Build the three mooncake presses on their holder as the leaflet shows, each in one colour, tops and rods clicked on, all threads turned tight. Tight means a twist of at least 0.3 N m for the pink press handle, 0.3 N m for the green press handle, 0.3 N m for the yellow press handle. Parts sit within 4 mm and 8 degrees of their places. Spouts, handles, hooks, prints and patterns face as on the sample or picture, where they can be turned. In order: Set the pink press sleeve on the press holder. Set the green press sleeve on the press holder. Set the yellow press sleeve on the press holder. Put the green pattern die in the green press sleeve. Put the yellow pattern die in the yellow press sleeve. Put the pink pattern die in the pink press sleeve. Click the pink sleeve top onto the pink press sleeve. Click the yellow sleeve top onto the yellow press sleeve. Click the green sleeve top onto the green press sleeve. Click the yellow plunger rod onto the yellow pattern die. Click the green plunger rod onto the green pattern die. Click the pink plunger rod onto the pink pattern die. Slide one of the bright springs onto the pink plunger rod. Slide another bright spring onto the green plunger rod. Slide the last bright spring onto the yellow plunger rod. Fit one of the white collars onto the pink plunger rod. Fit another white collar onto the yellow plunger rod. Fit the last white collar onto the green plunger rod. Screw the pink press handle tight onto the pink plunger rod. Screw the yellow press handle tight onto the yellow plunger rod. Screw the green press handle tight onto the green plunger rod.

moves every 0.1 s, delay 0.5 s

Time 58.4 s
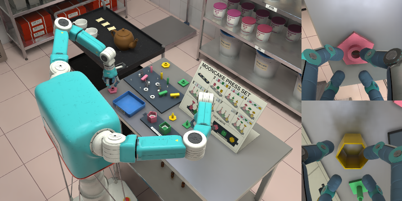C545 R561817514500600500406500535053t500462622i529500621m500529621r471500621e542759444 L439822605500600500595500469032t500523623i523500623m500477623r477500623e376742631

R499497499
hold
hold
R498509498
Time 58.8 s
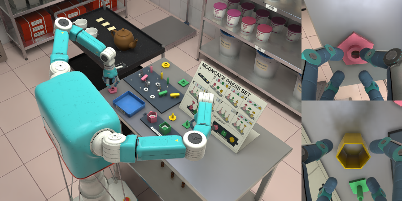C545 R561817514500600500406500535065t500460623i538500623m500539623r461500623e542759444 L439822605500600500595500469033t500523623i523500623m500477623r477500623e376742631

R498519498500501499500
R499520498
R499516499
R499509500
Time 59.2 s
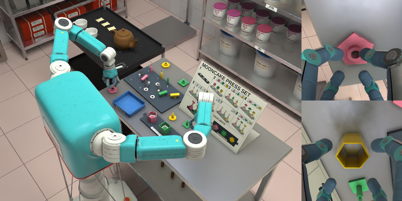C545 R561816514500600500406500535068t500459623i540500623m500541623r459500623e542759444 L439822605500600500595500469033t500523623i523500623m500477623r477500623e376742631

hold
R500498500500500500500
R499498499
Rt500505500i496500500m500496500r504500500
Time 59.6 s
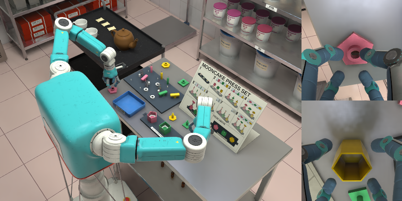C545 R561824513501600500407500536068t500459623i540500623m500541623r459500623e542762443 L439822605500600500595500469033t500523623i523500623m500477623r477500623e376742631

Rt500512500i488500500m500488500r512500500
Rt500512500
Rt500504499i494500499m500494499r506500499
Rt500515495i479500493m500479493r521500493
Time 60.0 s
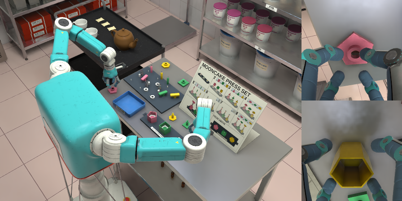C545 R561826514500600500407500536068t500459623i540500623m500541623r459500623e542763444 L439822605500600500595500469033t500523623i523500623m500477623r477500623e376742631

Rt500503499i497500499m500497499r503500499
Rt500511497i487500496m500487496r513500496
Rt500517493i477500490m500477490r523500490
R500497500t500520491i473500487m500473487r527500487
